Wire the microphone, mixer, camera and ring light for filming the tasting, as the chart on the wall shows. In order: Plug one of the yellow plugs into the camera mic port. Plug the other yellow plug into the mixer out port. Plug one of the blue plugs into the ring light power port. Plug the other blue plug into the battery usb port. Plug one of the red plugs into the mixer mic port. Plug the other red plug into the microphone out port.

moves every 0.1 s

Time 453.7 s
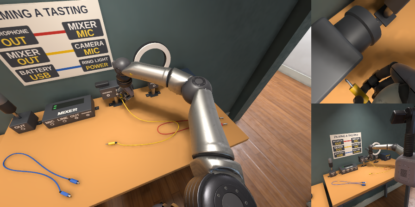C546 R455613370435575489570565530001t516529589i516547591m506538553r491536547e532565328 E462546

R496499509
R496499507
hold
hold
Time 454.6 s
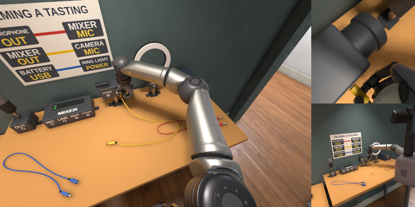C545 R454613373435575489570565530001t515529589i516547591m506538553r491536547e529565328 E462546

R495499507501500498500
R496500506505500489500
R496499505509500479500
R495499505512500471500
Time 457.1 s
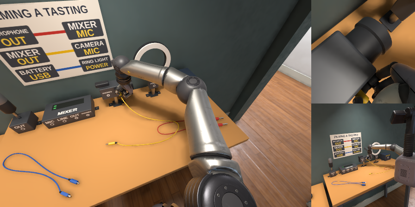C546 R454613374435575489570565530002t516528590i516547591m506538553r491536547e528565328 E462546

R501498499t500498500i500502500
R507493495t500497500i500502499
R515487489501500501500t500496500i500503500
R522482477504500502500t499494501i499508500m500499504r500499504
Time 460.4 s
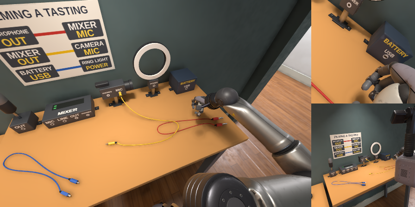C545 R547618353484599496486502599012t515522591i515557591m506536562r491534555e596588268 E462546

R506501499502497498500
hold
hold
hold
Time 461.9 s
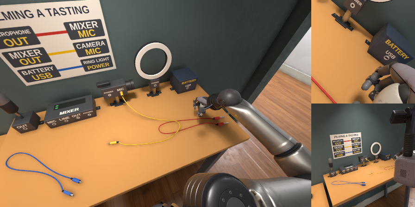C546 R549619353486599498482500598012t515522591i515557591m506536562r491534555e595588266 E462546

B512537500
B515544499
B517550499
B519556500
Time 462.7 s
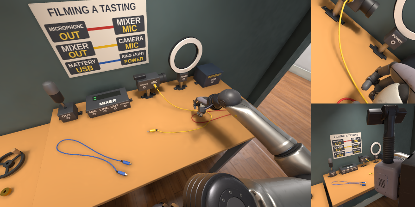C545 R549619353486599498482500598012t515522591i515557591m506536562r491534555e596588267 E462546

B520561500
B519558499
B518553499
B516547500
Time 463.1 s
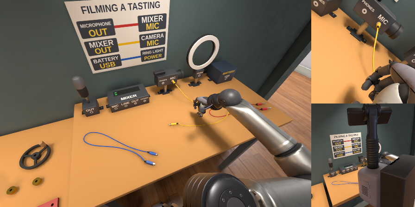C545 R550619353486599498482500598012t515522591i515557591m506536562r491534555e597588267 E462546

B514540500
B511532500
B508523500
B504513500
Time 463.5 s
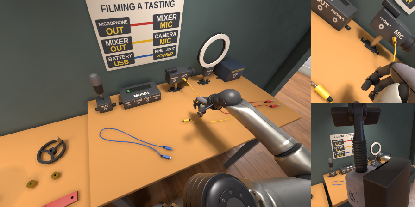C545 R550619353486599498482500598012t515522591i515557591m506536562r491534555e597588267 E462546

hold
hold
hold
hold
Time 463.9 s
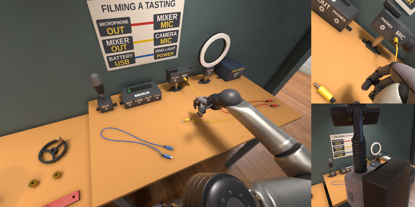C545 R549619353486599498482500598012t515522591i515557591m506536562r491534555e596588266 E462546

hold
hold
hold
R494508500
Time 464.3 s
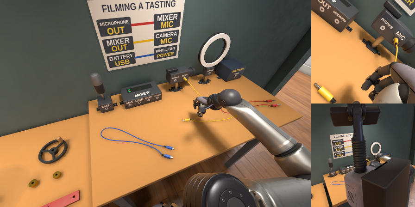C545 R549619353486599498482500598012t515522591i515557591m506536562r491534555e596588266 E462546

R488517500500499500500
R481528500
R479534500
R481535499500499499500
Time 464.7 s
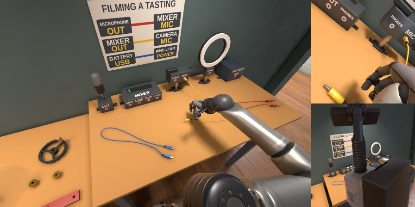C545 R545626353486599498481500598012t515522591i515557591m506536562r491534555e596588268 E462546

R486531499t500504499i500496500
R491524499t500505499
R495517499t500505500i500495500
R497510499i501495500
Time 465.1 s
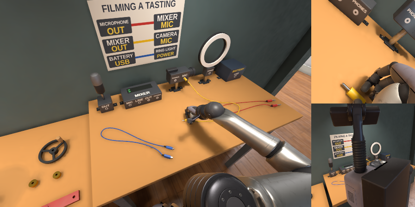C545 R541635353487599497481500598006t515526590i515553591m506536562r491534555e596588270 E462546

Ri501495500
Rt500501500i501495500
Rt500497500i499500500
Rt501505497i501494496m500500499r500500499
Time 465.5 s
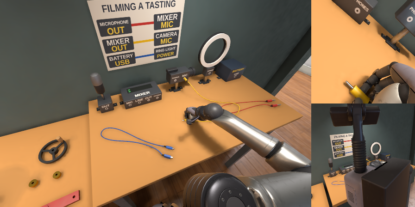C545 R541636353487599498481500598003t515527591i515549592m506536562r491534555e596588270 E462546

Rt502513492i503487491m500500497r500500497
Rt502519489i504484488
Rt502517490i503485490m500500497
Rt502518491i504484490m500500497r500500498
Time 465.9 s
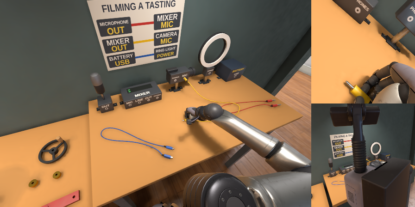C545 R541637353487599497481500598000t515529588i516547590m506536559r491534552e595588270 E462546

Rr500500498
Rm500500497r500500498
Rt502517490i504483489r500500498
R500491500
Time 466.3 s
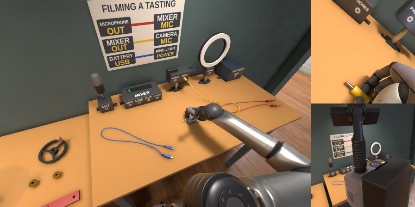C545 R541637353487599498481500598000t515530589i516547591m506537555r491534550e596588270 E462546

R502476501i504483488m500500498r500501498
R499460501498503502500
R493448502496509504500
R482452502492517507500m500501499r500501499
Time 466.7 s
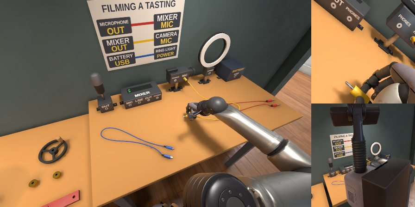C545 R541626353485599496484501599000t515530589i516547591m506537554r491535548e595587271 E462546

R471466501489524509500
R463480501488528510500
R460489500487530511500
R459492500487531512500
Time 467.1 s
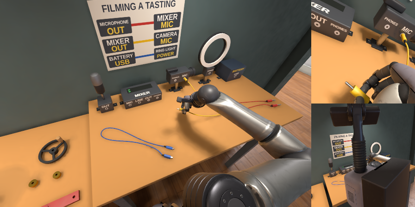C545 R532618353474596491508512599000t515530589i516547591m506537553r491536548e593585282 E462546

R459493500487531512500
R458493500487531512500
R458493500486531512500
R458493499486531512500
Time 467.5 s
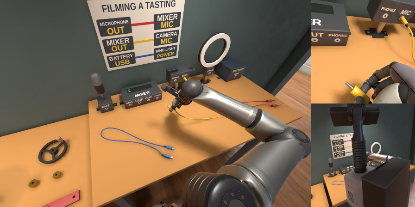C545 R517615354455589489541532585000t515530589i516547591m506537553r491536548e588580294 E462546

R458494498486531512500
R461494498488529511500
R467494499490525509500
R474495499492519507500
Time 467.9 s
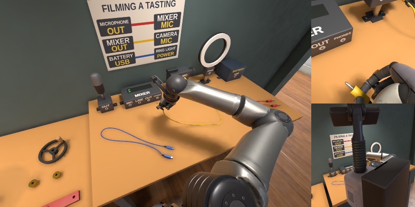C546 R504613353441581494561549562000t515530589i516547591m506537553r491536548e581575305 E462546

R481497499494514505500
R488498499496509504500
hold
R497499499
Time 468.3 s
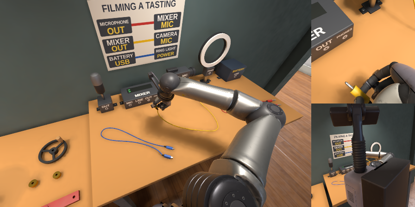C546 R499612353437577497566556551000t515530589i516547591m506537553r491536548e578573308 E462546

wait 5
R500499499
hold
hold
R498511508496504499500
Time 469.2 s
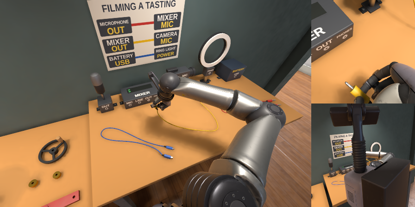C545 R498612353436577497566556551000t515530589i516547591m506537553r491536548e578573308 E462546

R495524517492507498500
R492540529487511498500
R490548537484514497500
R489542539486513498500
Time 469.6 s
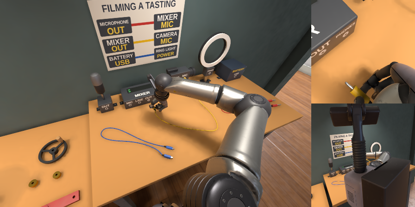C546 R496625363438578493572561533000t515530589i516547591m506537553r491536548e570570314 E462546

R489530537491509498500
R490516530495505499500
R492506523t503517491i504483487r500501499
R495502514
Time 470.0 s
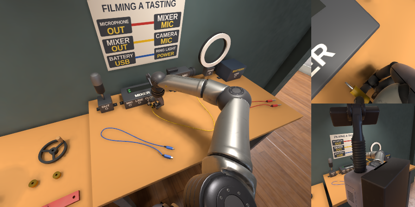C546 R493631372438578491575562525000t515530589i516547591m506537553r491536547e560569321 E462546

hold
hold
R499499499501500500500
hold
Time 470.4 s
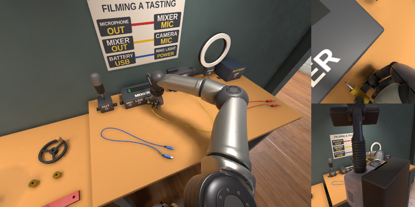C546 R493631374438578492575562525000t515530590i516547591m506537553r491537547e558569322 E462546

hold
hold
R498498502
R497498505501501500500
R496499509
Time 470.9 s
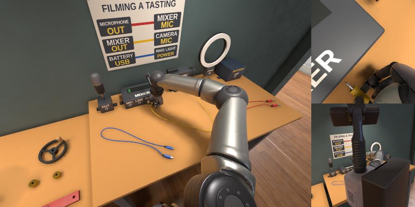C546 R492631374438578492575562525000t515530590i516547591m506537553r491537547e557568322 E462546

R495499510
R496499507
hold
hold
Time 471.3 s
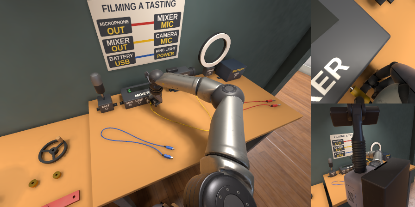C545 R491631377438578493575561525000t514530589i516547591m506537553r491537547e555568323 E462546

hold
R497499503
R496499505
R495499507
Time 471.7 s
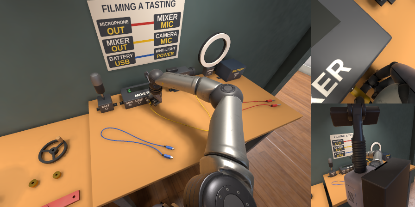C545 R491631378438578493575561525000t514530589i516547591m506537553r491537547e554568323 E462546

R495499507501500498500
R496498506504500489500
R495498506508500479500
R494499506512500471500
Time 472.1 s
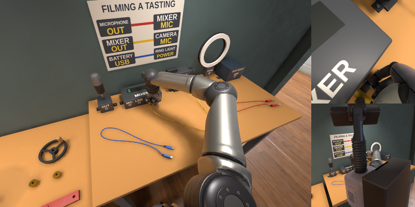C545 R491631379450586497583549527000t513530589i515547591m506537553r491537547e550567325 E462546

R494499506512500471500
R495498506506499487500
R496498507498499508500
R497499506491500524500
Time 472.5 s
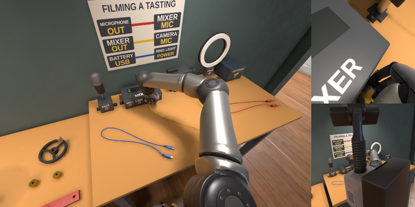C545 R491631380459591500587539530000t513530589i516547591m506537553r491537547e544565327 E462546

R498499505489500530500
R497499505492500523500t505516491i504482486
hold
hold
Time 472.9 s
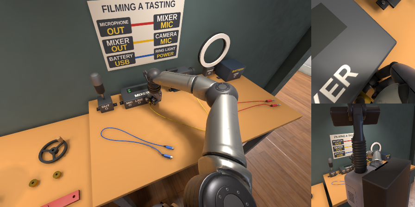C545 R490631380439579493576560525000t513530589i516547591m506537553r491537547e550568325 E462546

hold
hold
R497498502
R498498499
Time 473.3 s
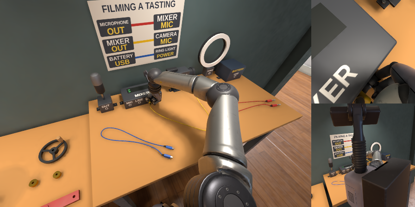C545 R490631380439579493575561525000t514530589i516547591m506537553r491537547e551568325 E462546

R499498497
R500498495
R500498495
hold
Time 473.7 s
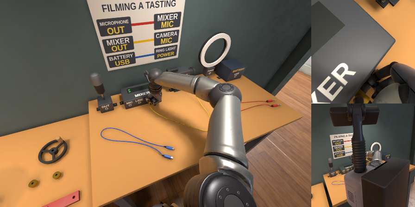C546 R491631378438578493575561525000t516529590i516547591m506537553r491537547e553568323 E462546

hold
hold
R500499498t502513494i503486490
R500499500t501504498i501495497
Rt500499500i500501500
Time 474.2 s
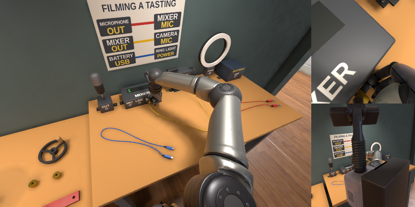C546 R491631378438578493575561525001t516529590i516547591m506537553r491537547e553568323 E462546

R501498499t500498500i500502500
R507493495t500497500i500503500
R514486488501499501500t500496501i500503500
R522481476505498502500t499494501i499507500m500499504r500499504
